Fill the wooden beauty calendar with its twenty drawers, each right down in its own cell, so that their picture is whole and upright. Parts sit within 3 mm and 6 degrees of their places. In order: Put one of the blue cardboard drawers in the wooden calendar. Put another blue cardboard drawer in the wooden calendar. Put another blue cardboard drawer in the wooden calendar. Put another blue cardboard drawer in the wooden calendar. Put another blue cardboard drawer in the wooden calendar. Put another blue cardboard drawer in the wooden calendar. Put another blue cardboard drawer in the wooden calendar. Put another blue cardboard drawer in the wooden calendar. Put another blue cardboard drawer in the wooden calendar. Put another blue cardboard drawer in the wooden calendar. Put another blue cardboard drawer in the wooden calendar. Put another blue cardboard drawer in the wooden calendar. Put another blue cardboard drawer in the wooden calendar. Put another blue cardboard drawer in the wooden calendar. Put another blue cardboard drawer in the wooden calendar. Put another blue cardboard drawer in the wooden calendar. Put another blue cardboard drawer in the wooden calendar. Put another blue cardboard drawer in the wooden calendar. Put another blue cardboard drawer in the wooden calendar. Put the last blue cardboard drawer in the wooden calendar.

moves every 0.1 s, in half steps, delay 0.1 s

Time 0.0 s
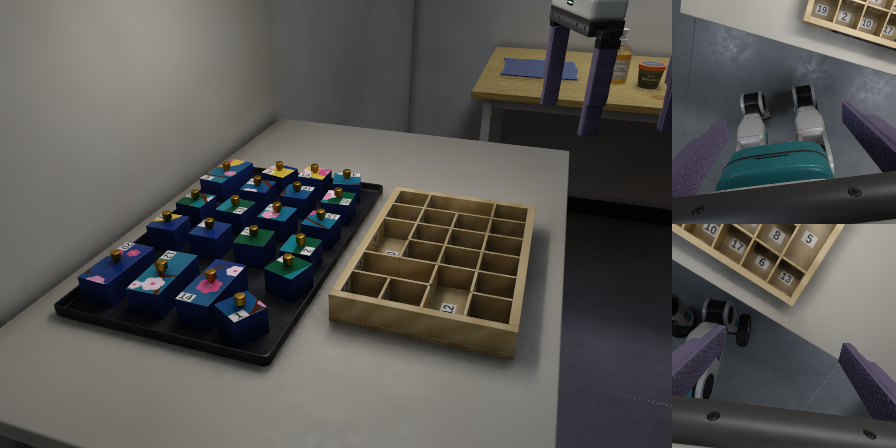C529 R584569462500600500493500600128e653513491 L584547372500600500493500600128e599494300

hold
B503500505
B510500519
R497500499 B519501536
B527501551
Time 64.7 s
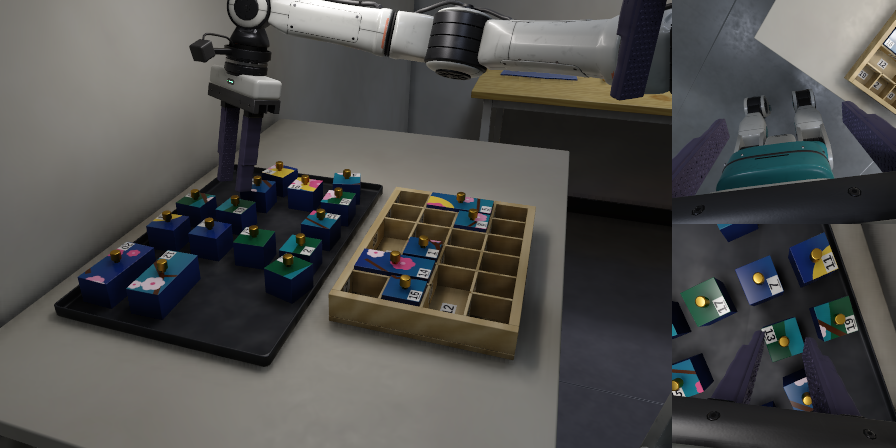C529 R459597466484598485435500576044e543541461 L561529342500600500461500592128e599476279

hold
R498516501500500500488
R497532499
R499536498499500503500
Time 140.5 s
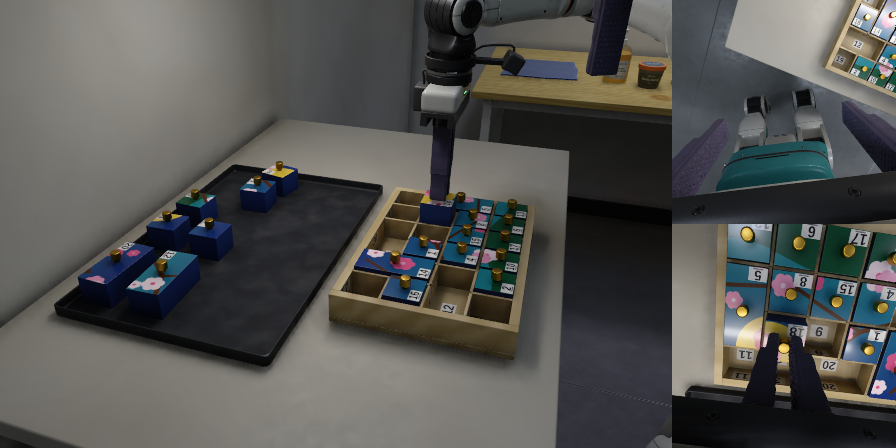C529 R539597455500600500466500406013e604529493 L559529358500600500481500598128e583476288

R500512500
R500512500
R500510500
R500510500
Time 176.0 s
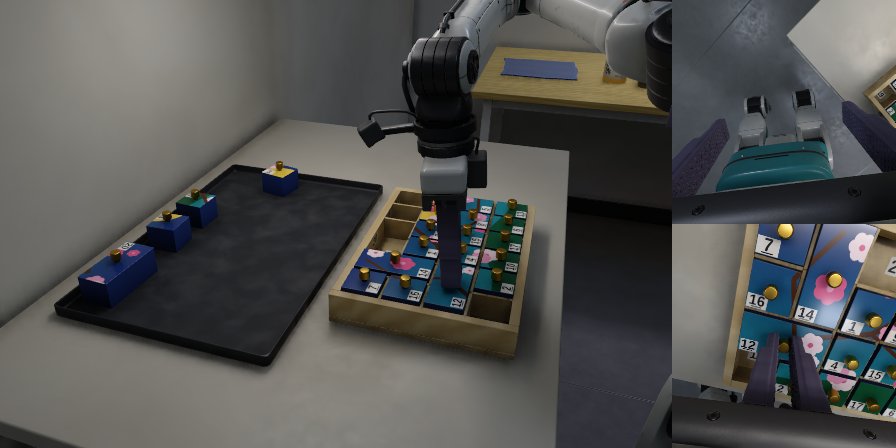C529 R536604407511599497522501598013e564521474 L566529327500600500443500582128e616476272

hold
R500502500500500500519
hold
hold
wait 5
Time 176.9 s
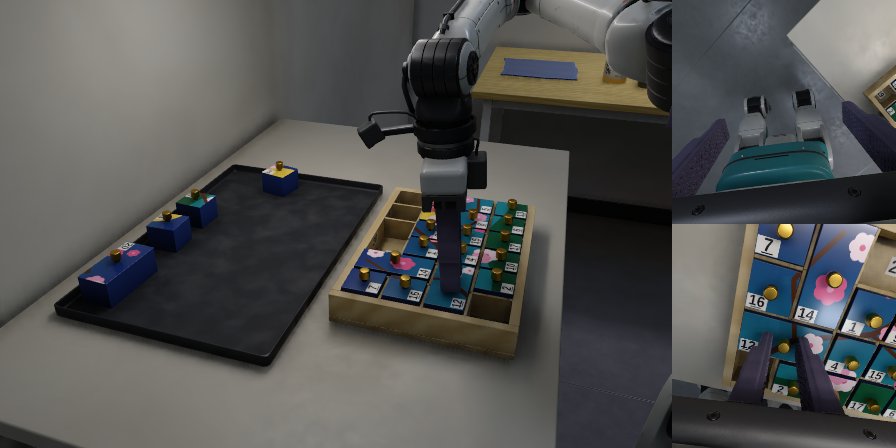C529 R536604407512599497522501598032e564521474 L566530327500600500443500582128e616476272

R500490500
R500474500
R492458502500502500500
R478446505501504502500
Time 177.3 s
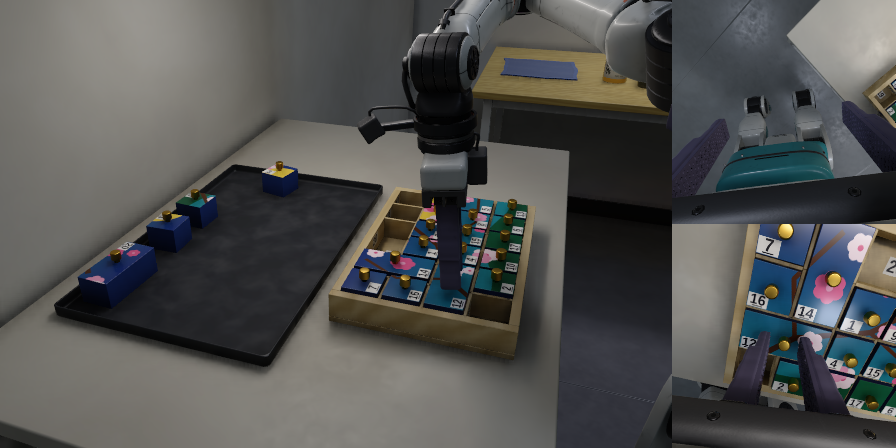C529 R536600407511599497522501598032e565521474 L566529327500600500443500582128e616476272

R450450513502508504512e490512498
R421466522502514508500e481516494
R402484529504518512500
R395496533505520513500
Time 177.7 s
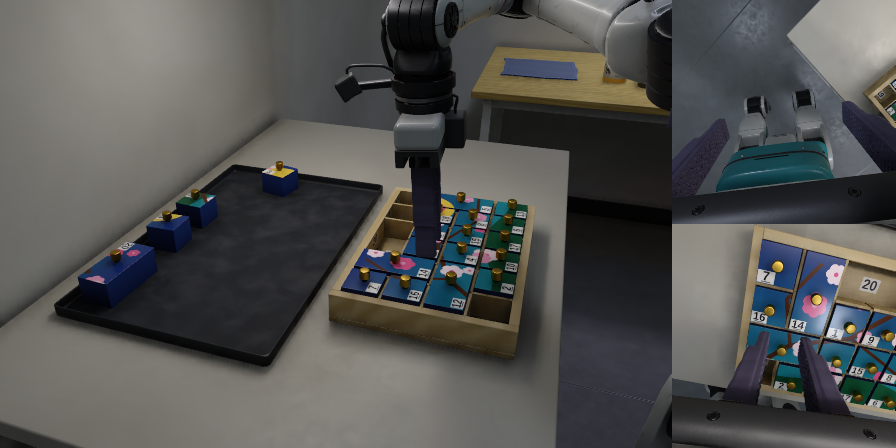C529 R523591411507600497530501595044e562524473 L566529327500600500443500582128e616476272

R394500534507520512500
R395502538507518512500
R395502540507518512500
R396502542507520512500
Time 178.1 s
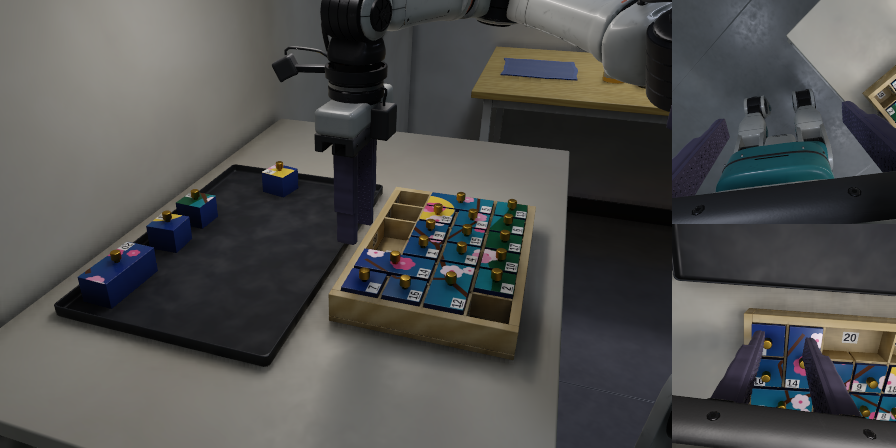C529 R500591419498600501543500590044e554526470 L566529327500600500443500582128e616476272

R396502544507520512500
R397500546508520514500
R398500547509520513500
R398502550509520513500
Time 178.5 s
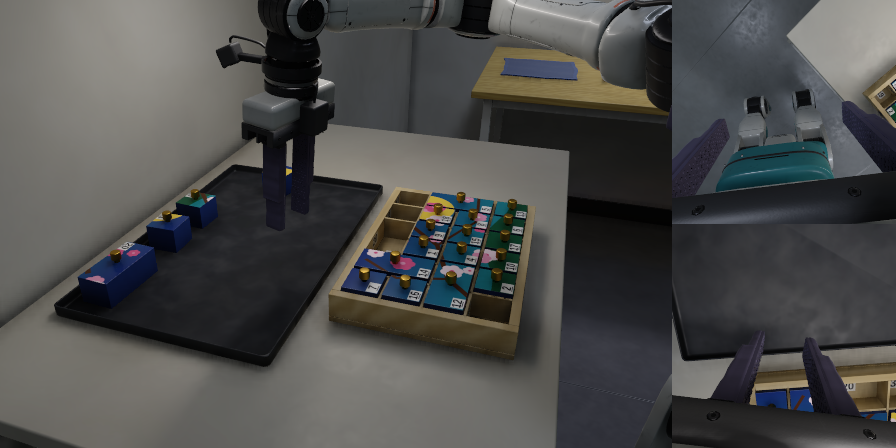C529 R478591428491599506556500583044e546530464 L566529327500600500443500582128e616476272

R398502552509520513500
R401500553511520512500
R400498555511520512500
R401500557511520512500
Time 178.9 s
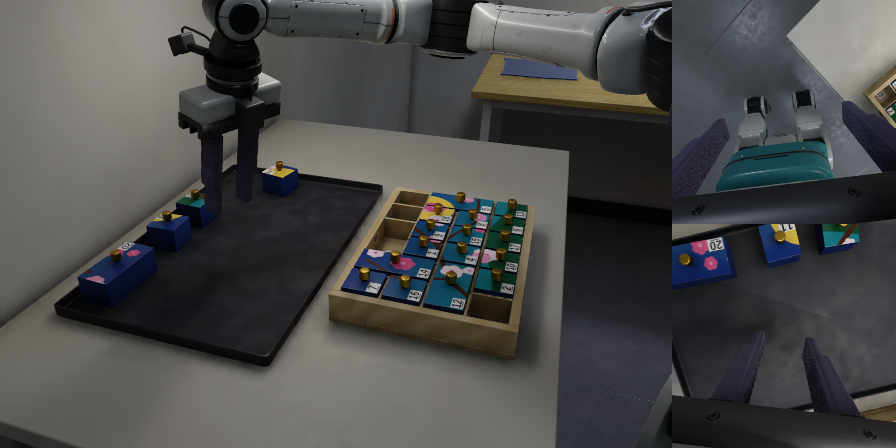C529 R457591439486598514568500573044e535536455 L566529327500600500443500582128e616476272

R406504557511518512500e446510436
R411512554513518511500e447504426
R432520543512514510500e459504436
R461528525508508507500e478506462
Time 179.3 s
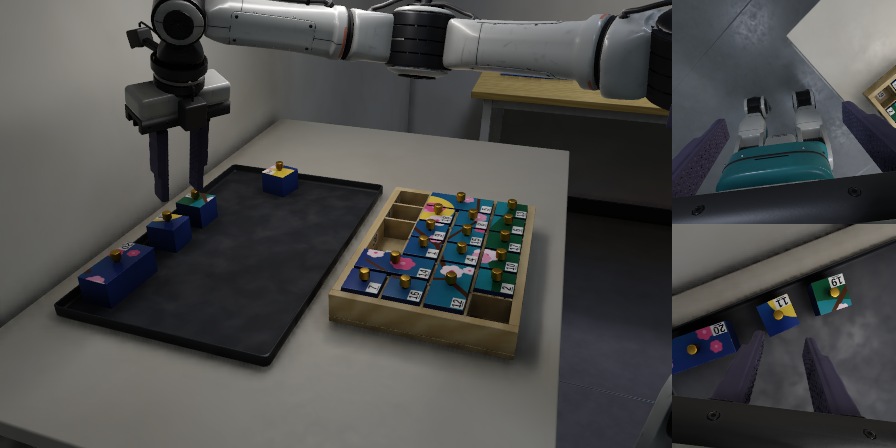C529 R438593451482596523578499563044e524538439 L566530327500600500443500582128e616476272

R482524514
hold
R496502502
hold
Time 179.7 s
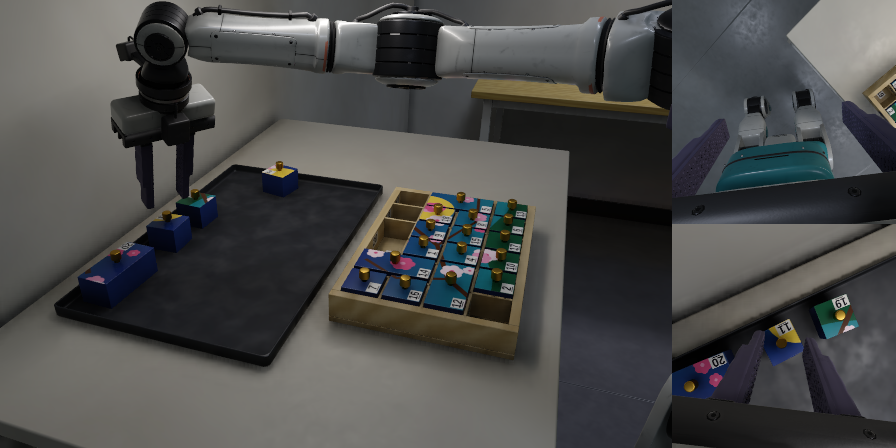C529 R435597454481595526579500561044e523539438 L566529327500600500443500582128e616476272

hold
R499518498500500500488
R499534498
R499538498
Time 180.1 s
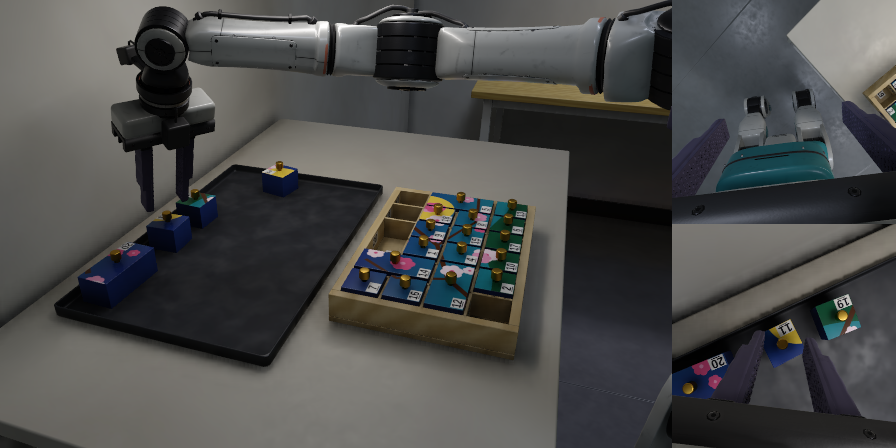C529 R434600453481595526579500561044e523540437 L566529327500600500443500582128e616476272

R499532498
R500518500
R502506499
hold
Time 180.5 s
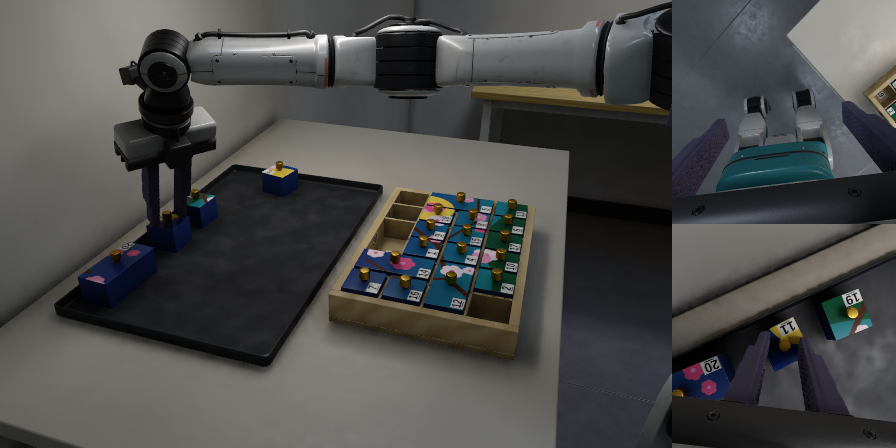C529 R435605453481595526579500561032e523542437 L566529327500600500443500582128e616476272

R500500500501500502468
hold
hold
hold
